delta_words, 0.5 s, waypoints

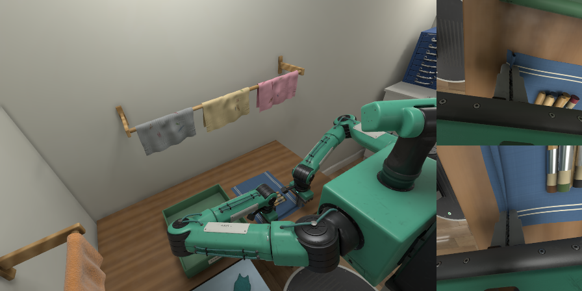R 286 933 694, 0 100 -1, -47 0 89, 2. L 105 932 598, 1 100 1, -47 0 89, 2. Base. Camera 1730, -8 60 80, 99 13 0

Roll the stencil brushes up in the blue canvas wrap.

R left 6 up 25 away 12 tipnear 7 tipright 4 open 1 L left 6 up 23 away 11 tipnear 7 tipright 4 open 1 B500500500
